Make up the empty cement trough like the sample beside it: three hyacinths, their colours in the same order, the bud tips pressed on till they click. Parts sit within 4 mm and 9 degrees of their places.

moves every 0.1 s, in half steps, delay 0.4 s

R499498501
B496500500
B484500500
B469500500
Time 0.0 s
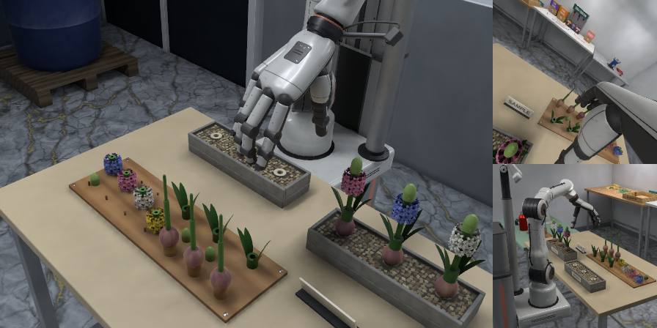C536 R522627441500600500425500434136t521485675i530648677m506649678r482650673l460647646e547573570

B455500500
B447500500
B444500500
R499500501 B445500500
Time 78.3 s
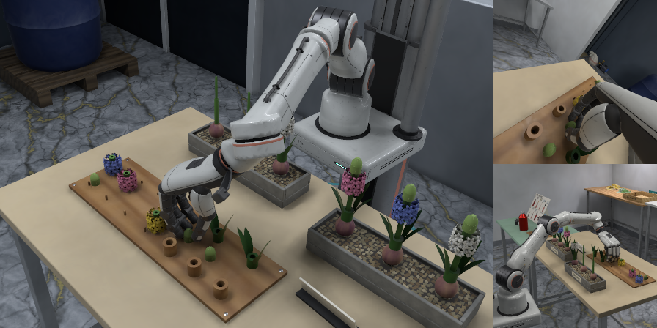C536 R474683441500600500409500541011t522548676i530584678m505578678r482575673l461578655e549606525

R507410513500496500500t502522493i499485495
R520422525500486500500t502525491i499483494m501493497
R533438541500474500500t503527490i499482493
R542446549500468500500i498481493m501492497r500499500l500499500
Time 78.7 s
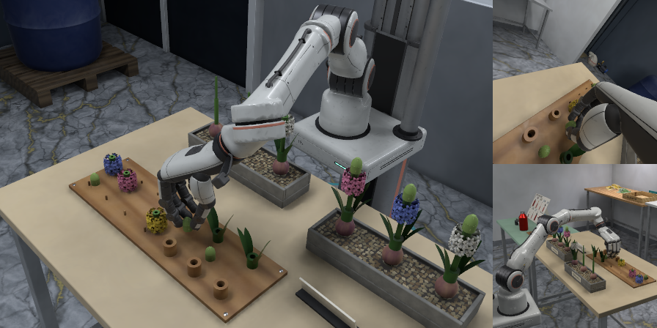C536 R474673441500600500409500541008t522550676i530584678m505576677r482575673l461578655e550605526

R543454550500466500500
R542460549501464499500
R540464548501464499500
R536466546499466499500
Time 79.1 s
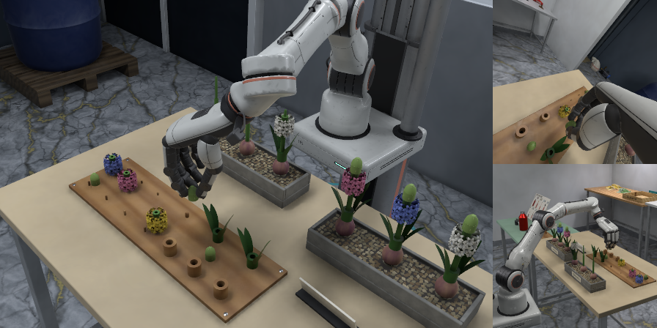C536 R478656446500600500405500531008t522551676i531584678m506576677r482575673l461578655e554595535

R537468545499466499500
R537468545500464500500
R537470545500466500500
R536472546500466497500
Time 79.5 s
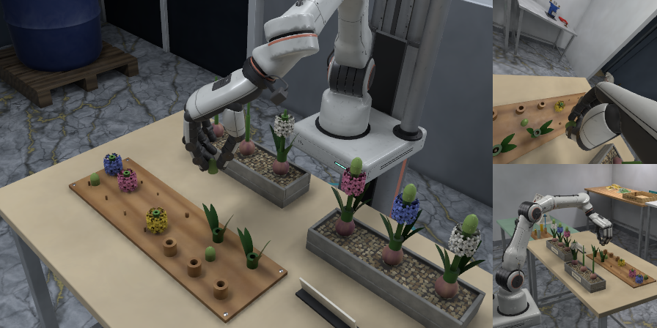C536 R486648455500600500400500507008t522551676i530584678m506576678r482574673l461577655e563581554

R537472548500464497500
R539470546500464500500
R540470548500466500500
R542470552500466497500
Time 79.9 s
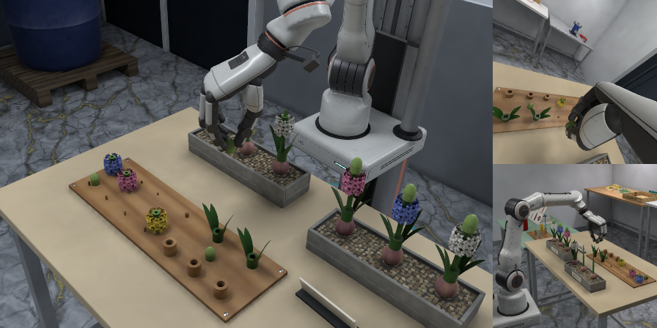C536 R495642464499600500402499480008t522551676i530584678m506576678r482574673l461577655e571574572

R545470555500464497500
R547468557501466499500
R549468556501472499500
R537476545500482497500
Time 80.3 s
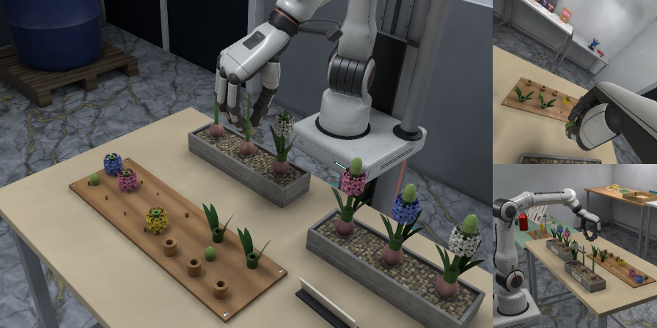C536 R504635475499600500413499451008t522551676i530584678m506576678r482574673l461577655e579572588

R523486528
R511492514
hold
R500498503
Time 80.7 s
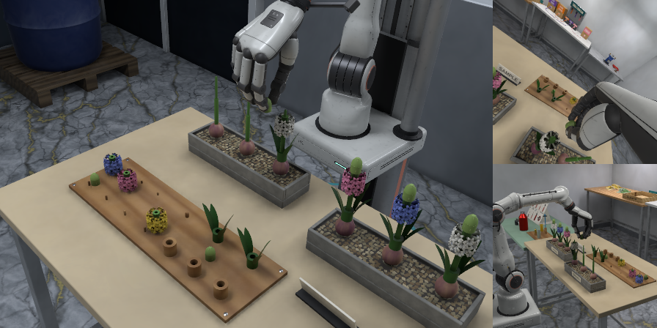C536 R513629486499600500427499432008t522551676i530584678m506576678r482574673l461577655e587574603

hold
hold
hold
Rt502526491i499480493
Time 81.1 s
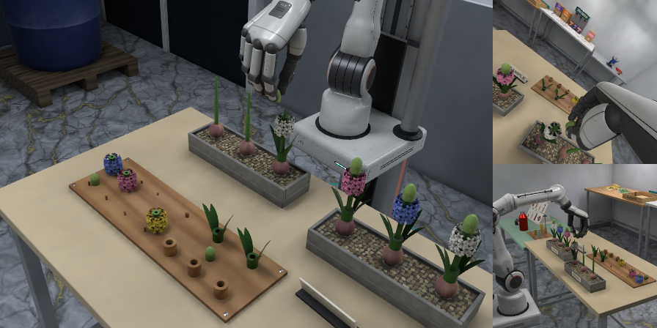C536 R518626491500600500430499428007t522551676i530584678m506576678r482574673l461577655e590575607

hold
hold
hold
hold
hold
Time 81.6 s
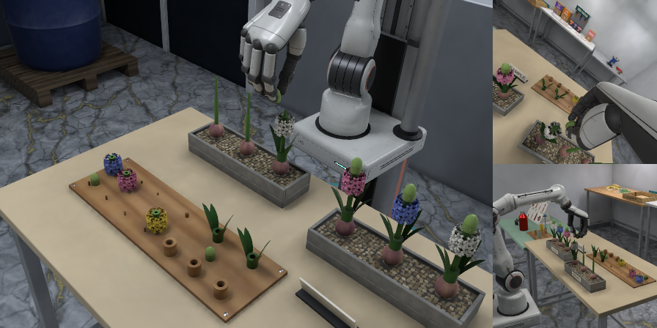C536 R518626491500600500430500428007t522551676i530584678m506576678r482574673l461577655e590575607

R500500500
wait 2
R508500497
R518502493
R525506488
R525510488
R515514493
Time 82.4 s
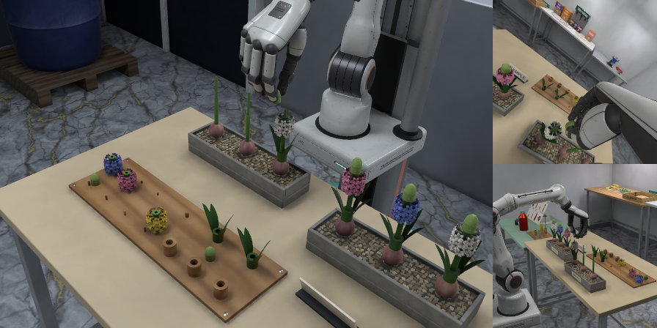C536 R518626491500600500430500428007t522551676i530584679m506576678r482574673l461577655e590575607

R507518498
R501518501
R499514501
hold
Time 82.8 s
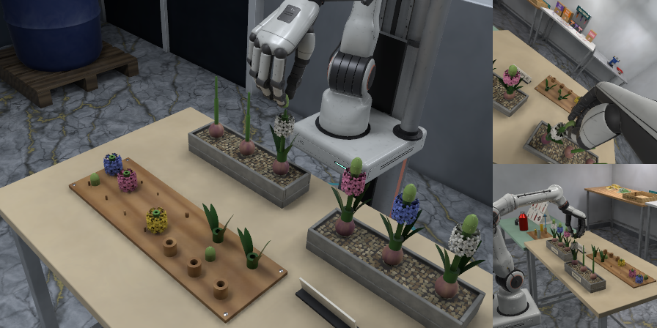C536 R523628489500600500430500428007t522551676i530584679m506576678r482574673l461577655e589575608

hold
R500500503
hold
hold
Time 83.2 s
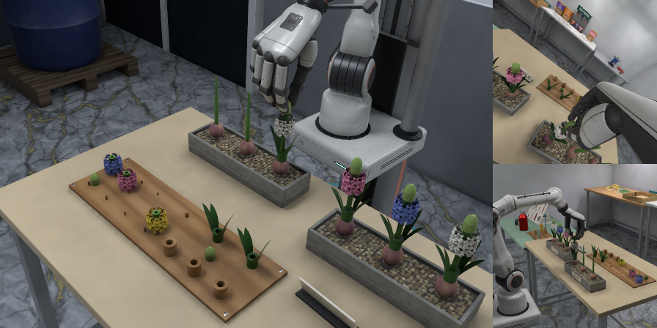C536 R524632488500600500430500428007t522551676i530584679m506576678r482574673l461577655e589575608

R500506500t502529489i499478491m501491496
R500512500t502532487i499476490
R499514501t503534486i498475490m501489495r500499500l500498500
R499514501
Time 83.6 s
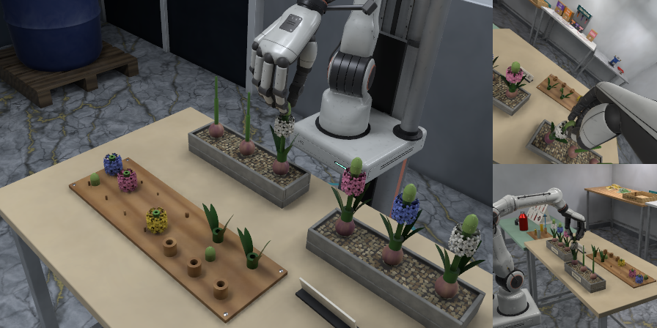C536 R524632488500600500430500428007t522551676i530584679m506576678r482574673l461577655e589575608

R500518503
R501522501
R501526501
R500530503t504536485i498478492
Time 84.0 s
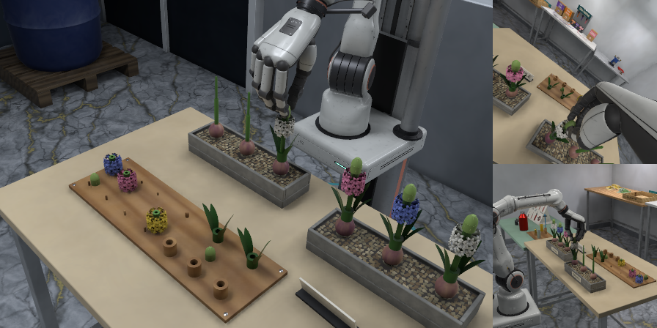C536 R524634488500600500430500428007t521551676i531583678m506576678r482573673l461576655e589575608

hold
hold
hold
R500514500
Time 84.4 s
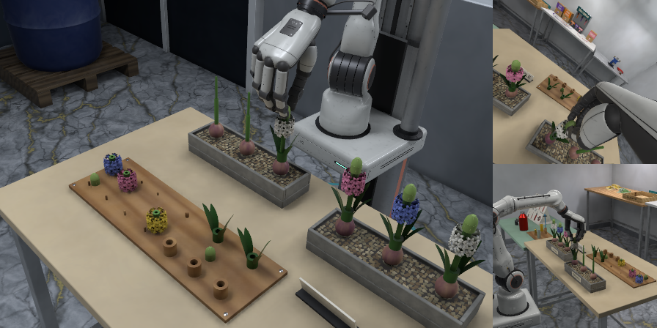C536 R524634488499600499430499428007t521551676i531583678m506576678r482573673l461575655e589575609

R500500500
R499492501
R500486503
R500486503
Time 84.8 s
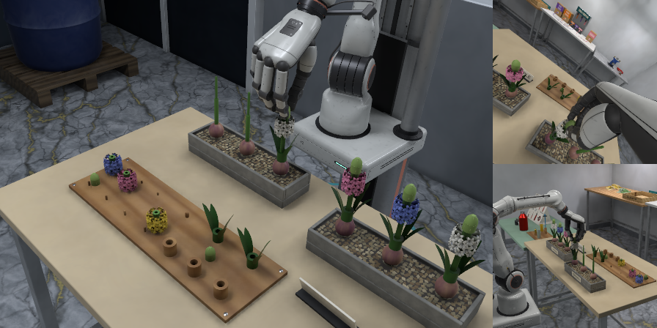C536 R524634488499600499430499428006t521552676i532584679m506576678r482573673l461575655e589575609

R500490500
hold
hold
hold
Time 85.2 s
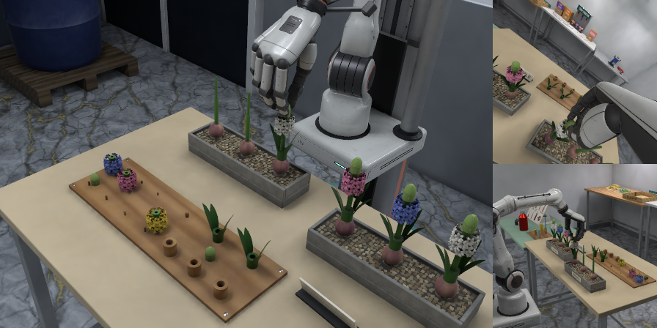C536 R524632488500600500430500428006t521552676i532584679m506576678r482573673l461575655e589575608

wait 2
R500506503
R500514503t503526490i497483494m500491496
R499512501t501509497i499494498m500497498
R499506501t500499500i500501500m500501500r500501500l500501500
Rt500499500m501502500r500502500l500502500
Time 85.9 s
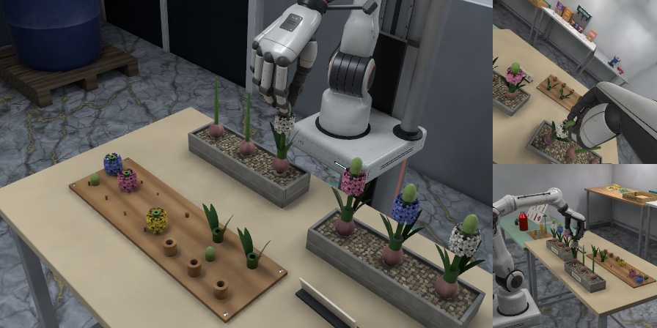C536 R524632488500600500430500428006t521552676i532584679m506576678r482573673l461575655e589575608

Rt500499500i500502500m500502500r500503500l500503500
Rt500499500i500502500m500503500r500503500l500503500
Rt500495499i500505499m500508500r500507500l500507500
Rt500491500i499508499m500515500r500515500l500511500
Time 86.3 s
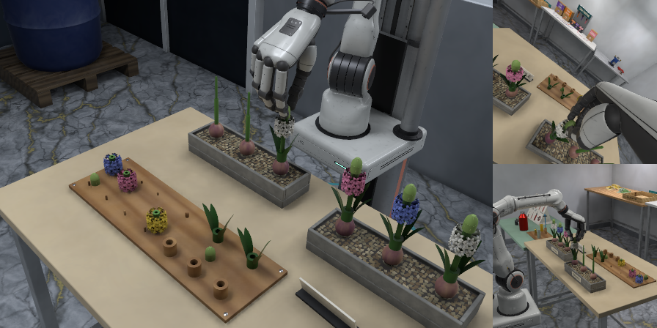C536 R524634488500600500430500428009t521551676i532585679m506576678r482573673l461575655e589575608

Rt500493500i498505499m500511500r500512500
Rt500498501i498500500m500505500r500509500l500510500
Ri499497500r500503500
Rm500499500
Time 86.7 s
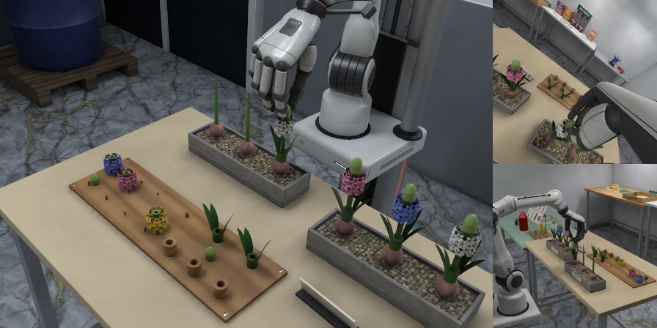C536 R524634488500600500430500428015t521548676i532588679m506581678r482577673l461579655e589575608

hold
Ri500499500
hold
R500494500
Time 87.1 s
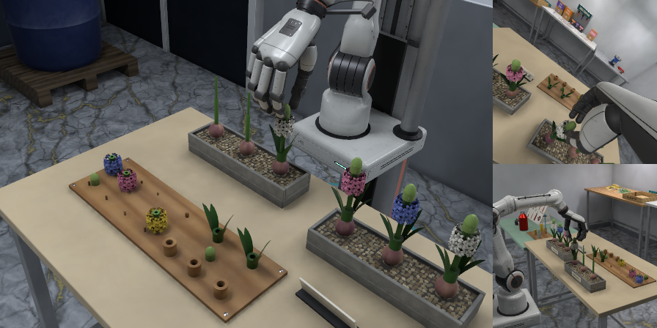C536 R524634488500600500430500428029t521542676i530592678m506591678r482590673l461591655e589575608

R500486500
R499470501t500495500i500506500m500505500r500505500l500506500
R497450500t500492500i500508500m500508500r500508500l500508500
R491448489
R478464473
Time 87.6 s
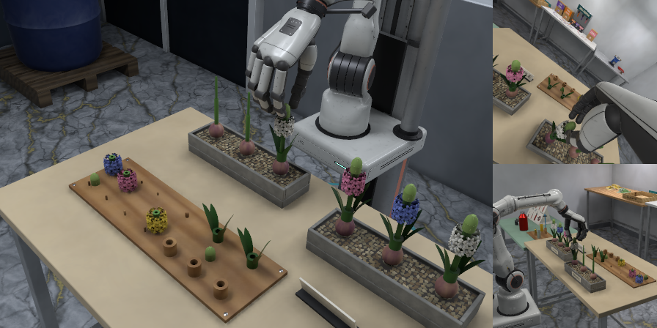C536 R524633488500600500430500428026t521543677i530590678m506590678r482591673l461593655e589575608

R465492455
R454518441
R450540434
R450550434
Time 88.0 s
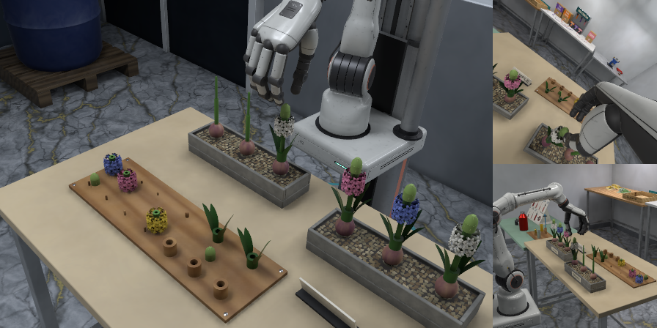C536 R523624486500600500430500428041t521535677i530598678m506598678r482598673l461601655e588574606

R451556436
R454560438
R454562441
R454562441497502503500
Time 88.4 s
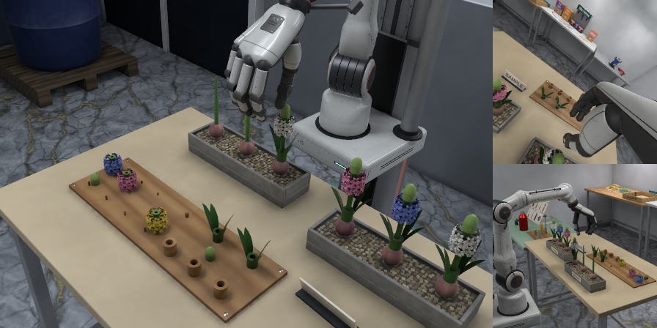C536 R513629473501600501430501428042t521535677i530598678m506598678r482599673l461601655e581572593

R457562441
R458564443
R461560448
R465552455
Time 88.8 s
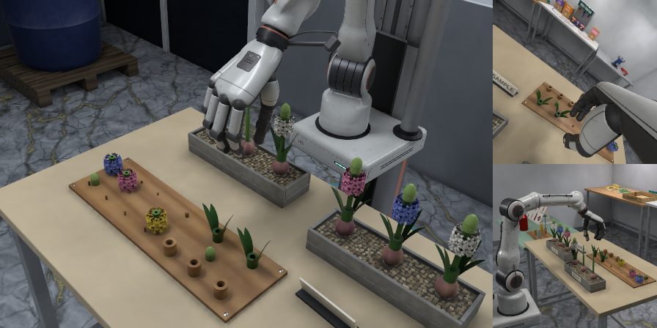C536 R502642459501600501430502428042t521535677i530598678m506598678r482599673l461601655e573573578

R474538469
R484524482
R491510492
hold
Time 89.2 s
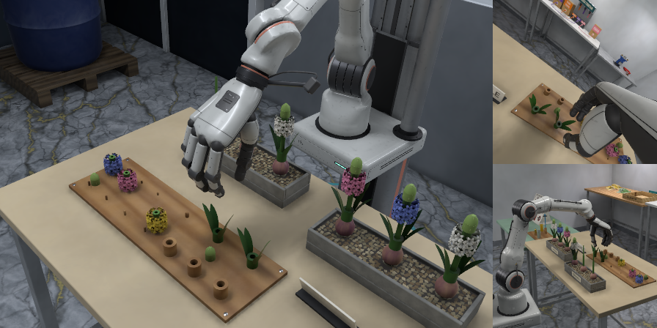C536 R494655448501600502430501429042t521535677i530598678m506598678r482599673l461601655e564577563

R499500501
hold
hold
hold
